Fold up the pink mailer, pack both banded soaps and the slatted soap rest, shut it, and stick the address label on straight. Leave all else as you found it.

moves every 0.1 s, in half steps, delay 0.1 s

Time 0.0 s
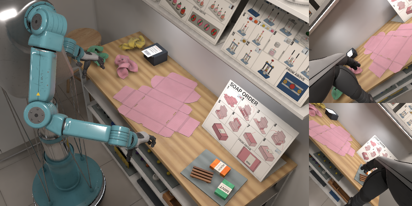C546 R493776447500600500575500567096t515488623i521606624m504606625e408716441 L430780573500600500425500433096t515512623i521394624m504394625e342735581

hold
B500496499
B500485495
B500471491
B500458488
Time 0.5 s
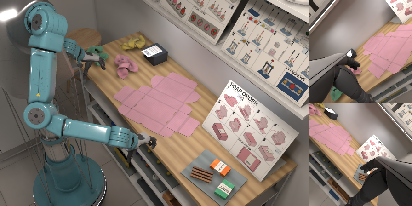C546 R495776441500600500576500566096t515488623i521606624m504606625e411716435 L434780568500600500424500434096t515512623i521394624m504394625e347735577

B500449485
B500443482
B499441482
B499443483
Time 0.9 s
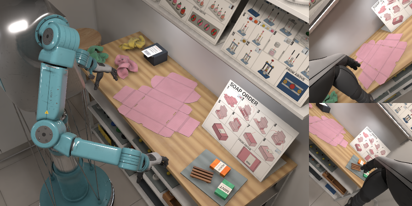C546 R507776416500600500579500562096t515488623i521606624m504606625e422716415 L453780546500600500421500438096t515512623i521394624m504394625e365735559

B500449484
B500458487
B500470491
B500484495
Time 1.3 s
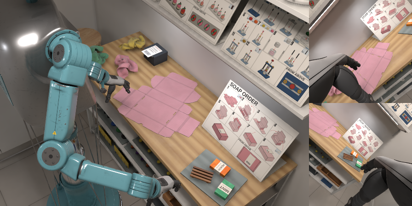C546 R516777395500600500581500558096t515488623i521606624m504606625e430716398 L466780527500600500419500442096t515512623i521394624m504394625e379735545

hold
hold
hold
hold
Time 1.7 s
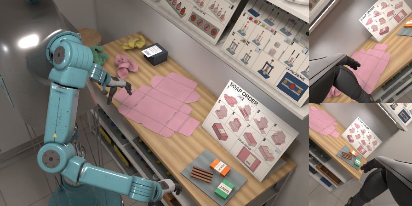C546 R515776395500600500581500558096t515488623i521606624m504606625e431716397 L466780527500600500419500442096t515512623i521394624m504394625e380735544

hold
hold
hold
hold
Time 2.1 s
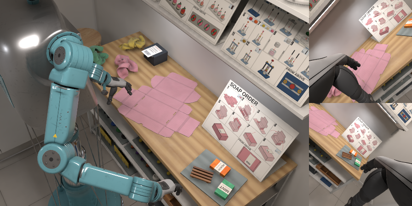C546 R515776394500600500581500558096t515488623i521606624m504606625e431716397 L467780527500600500419500442096t515512623i521394624m504394625e380735544

L501500504
L503498522501498504500
L508494560502492508500
L512488602503486512500
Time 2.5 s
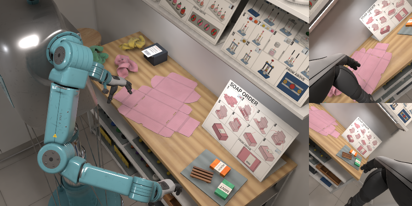C546 R515777394500600500581500558096t515488623i521606624m504606625e431716397 L467779532497600501420498440096t515512623i521394624m504394625e381735546

L514476638501482514500
L514460661498482517500
L510440670495482515500
L503422670492484510500
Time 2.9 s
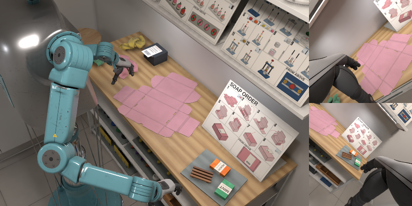C546 R515776394500600500581500558096t515488623i521606624m504606625e431716397 L469771565486599498429489430096t515512623i521394624m504394625e387733559

L497408659489486507500e529476569
L490402638488490503500e526474559
L488406612489496498500e521474555
L485420586493498496500e515478546
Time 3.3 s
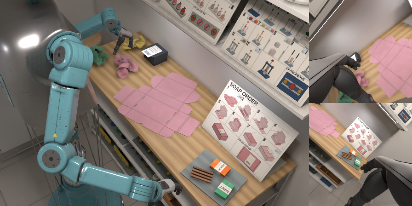C546 R515776394500600500581500558096t515488623i521606624m504606625e431716397 L468751594485598488435481427096t515512623i521394624m504394625e392727573

L489442556495500495500e509484531
L493468530
L498488511
hold
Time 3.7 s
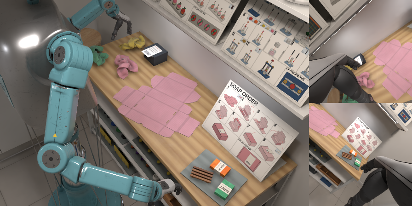C546 R515776394500600500581500558096t515488623i521606624m504606625e431716397 L466743602487598486434481427096t515512623i521394624m504394625e393725577

hold
hold
hold
R502502510502500500500
R511506528504498501500
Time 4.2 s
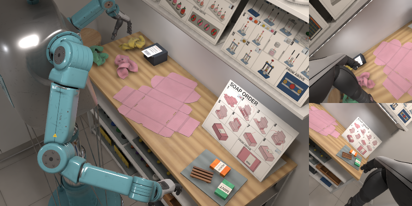C546 R516777395500600501581499558096t515488623i521606624m504606625e431716398 L466743602487598486434481427096t515512623i521394624m504394625e393725577

R518510551509496504500 L500500500
R526512576514492505500
R534514601516490506500
R539512622518488508500
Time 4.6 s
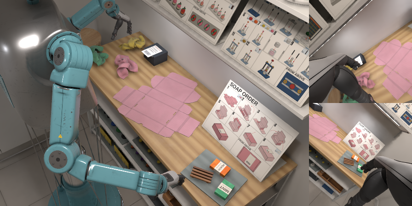C546 R521779411496600509578497562096t515488623i521606624m504606625e437719401 L466743602487598486434481427096t515512623i521394624m504394625e393725577

R542506642520486508500
R542498659521484509500
R539488672519480510500e571522541
R534476679517478510500e578516541
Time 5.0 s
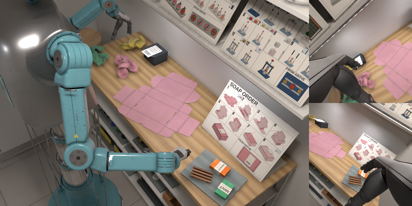C546 R529779445487597522571493571096t515488623i521606624m504606625e450725409 L466743602487598486434481427096t515512623i521394624m504394625e393725577

R528464680514476509500e583510546
R522454678510474508500e586504551
R514448669506474507500e589496555
R507444659501474506500e587488555
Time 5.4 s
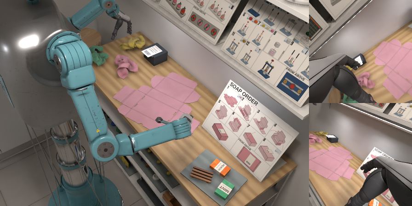C546 R533770482476594525557492582096t515488623i521606624m504606625e468726419 L466743602487598486434481427096t515512623i521394624m504394625e393725577

R501440644497476503500e587480553
R497440626492480500500e582472550
R495444608487482497500e579466545
R495448590484486494500e574458542
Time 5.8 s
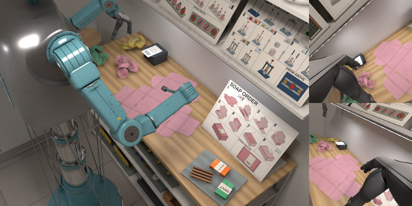C546 R533758509473595514543499590096t515488623i521606624m504606625e486720430 L466743602487598486434481427096t515512623i521394624m504394625e393725577

R496454571482488492500e566454538
R501460555481492490500e561452533
R506466542481496488500e554452528
R509470529481500488500e546452522
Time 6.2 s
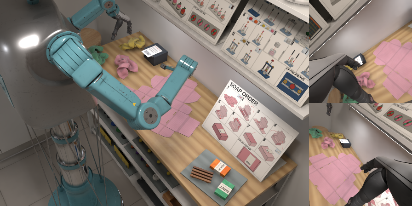C546 R533749521480598498538509592096t515488623i521606624m504606625e500710438 L466743602487598486434481427096t515512623i521394624m504394625e393725577

R510474518483502488500e539454517
R515478511485502489500e532458513
R514482507487504491500e526464512
R513486503489504490500e520470508
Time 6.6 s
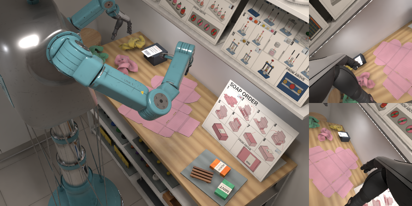C546 R536745524487598487541517590096t515488623i521606624m504606625e507701442 L466743602487598486434481427096t515512623i521394624m504394625e393725577

R512488499492504492500e515476505
R510492498495502495500e511484504
R504496499
hold
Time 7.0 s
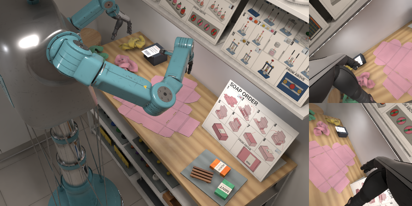C546 R538743524491598483543519588096t515488623i521606624m504606625e509697442 L466743602487598486434481427096t515512623i521394624m504394625e394725577

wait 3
R500502500 L500502500
R500510500e499512502 L500510500e501510496
R500520500e497526503 L500520500e501522496
R500528500e497536503 L500528500e503532495
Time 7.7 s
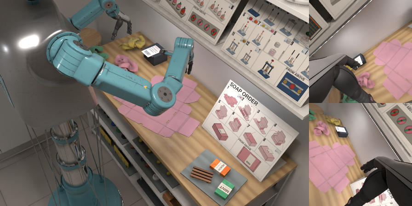C546 R538744524491598483543519588096t515488623i521606624m504606625e509700442 L466744602487598486434481427096t515512623i521394624m504394625e394727577

R500536500e499542502 L500534500e503538497
R500544500e497548503 L500544500e501544496
R500550500e497552503 L500552500e499546494
R500552500e497550503 L500552500e499546494
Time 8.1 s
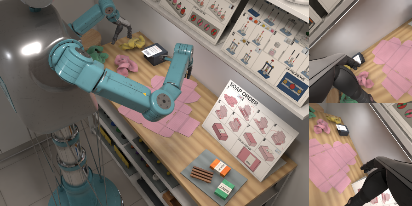C546 R538753524491598483543519588096t515488623i521606624m504606625e508710443 L466753602487598486434481427096t515512623i521394624m504394625e394736576

R500548500e499548502 L500548500e499544496
R500544500e499546502 L500544500e500544498
R500540500e500544502 L500540500e502542500
R500540500e500544502 L500540500e502542500
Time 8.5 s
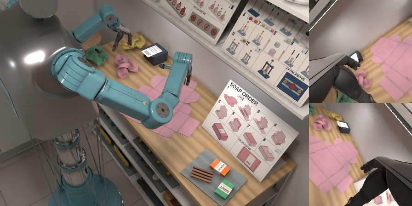C546 R538763524491598483543519588096t515488623i521606624m504606625e508720443 L466763602487598486434481427096t515512623i521394624m504394625e394745575

R500542500e500544502 L500542500e502542500
R500542500e500544502 L500542500e502544500
R500542500e500546502 L500542500e502544500
R500542500e500546502 L500540500e502544500
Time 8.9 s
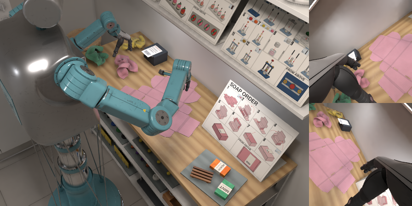C546 R538772524491598483543519588096t515488623i521606624m504606625e508730443 L466772602487598486434481427096t515512623i521394624m504394625e394755575

R500540500e502544501 L500540500e504544499
R500542500e502546501 L500542500e502544500
R500542500e502546501 L500542500e502544500
R500544500e500546502 L500544500e502544500
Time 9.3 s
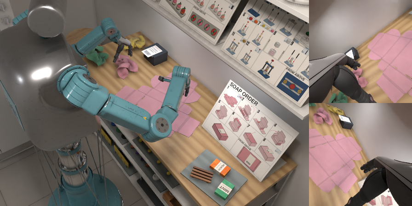C546 R538781524491598483543519588096t515488623i521606624m504606625e508739443 L466781602487598486434481427096t515512623i521394624m504394625e394764575

R500540500e502544501 L500542500e504544499
R500542500e502546501 L500542500e504544499
R500542500e502546501 L500542500e502544500
R500544500e502546501 L500542500e502544500
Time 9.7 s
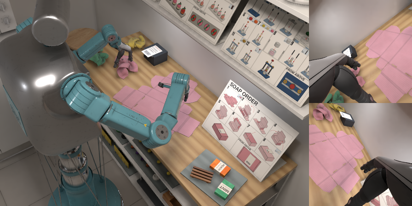C546 R538790524491598483543519588096t515488623i521606624m504606625e508749443 L466790602487598486434481427096t515512623i521394624m504394625e395774575

R500542500e502546501 L500542500e504544499
R500542500e502546501 L500542500e504544499
R500542500e502546501 L500542500e502544500
R500540500e504544501 L500540500e502544501
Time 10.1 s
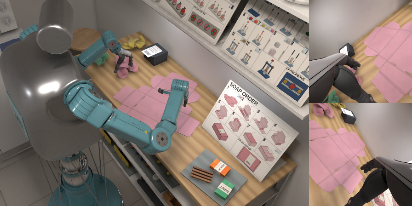C546 R538799524491598483543519588096t515488623i521606624m504606625e509759443 L466799602487598486434481427096t515512623i521394624m504394625e395783574

R500540500e504546501 L500542500e504544501
R500540500e504546501 L500540500e504546501
R500538500e504546501 L500536500e506546501
R500530500e506544501 L500530500e511544502
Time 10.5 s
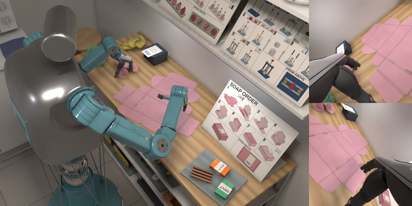C546 R538808524491598483543519588096t515488623i521606624m504606625e510769443 L466808602487598486434481427096t515512623i521394624m504394625e396793575

R500520500e504534501 L500522500e508534500
R500512500e500520502 L500512500e504518499
hold
hold
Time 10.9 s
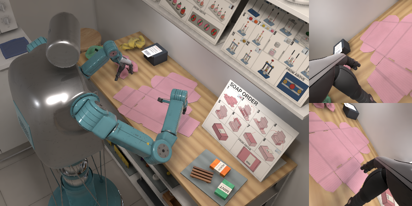C546 R538811524491598483543519588096t515488623i521606624m504606625e510774443 L466811602487598486434481427096t515512623i521394624m504394625e397798575

hold
R500502500
hold
R510504506m500499500 L500506500m500501500
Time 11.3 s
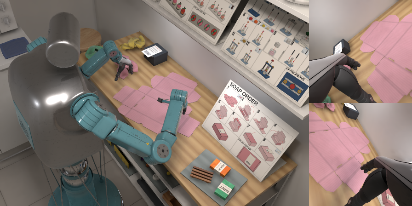C546 R538811524491598483543519588096t515488623i521606624m504606625e510774443 L466811602487598486434481427096t515512623i521394624m504394625e397798574

R535518527500500498500t500501500i500499500 L503518503t500499500i500501500e488500511
R561530547 L506530507e480498519
R573534555m500499500 L506536509m500501500
R573534555t500501501i500499501m500498500 L506536507498500499500t500499501i500501501m500502500
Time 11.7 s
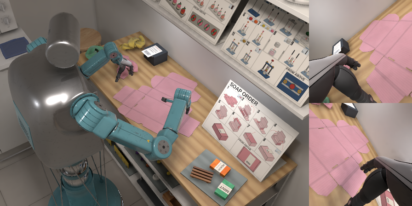C546 R547816530491598483543519588096t515489623i521604624m504606625e511772455 L467815603487598486434481427096t515511623i521396624m504395625e394798577

R573534555500502498500 L506536507
R565542550t500504501i500496501m500496500 L506542509t500496501i500504501m500504500
R541562533t500507501i500495501m500499500 L507562511t500493501i500505501m500501500
R516576517t500502500i500498500 L506576507t500498500i500502500m500501500
